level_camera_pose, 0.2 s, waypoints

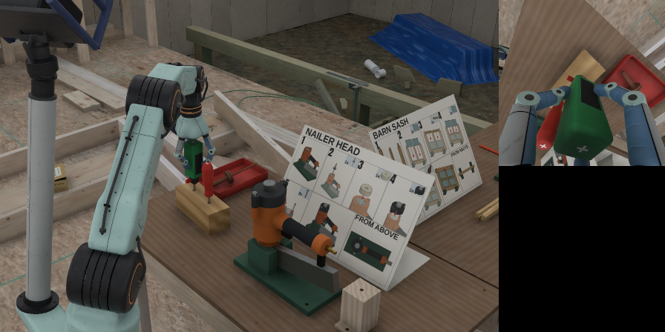R -165 806 1515, 0 100 0, 69 0 73, 41, tips 0 -27 145, 26 14 146, -25 15 146. Base. Camera 971, 0 48 88, 100 1 0
R459702629500600500569500573041t500500500i500500500m500500500 B500500500

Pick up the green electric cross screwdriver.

R459696629500600500569500573026t500528485i462480474m538478473
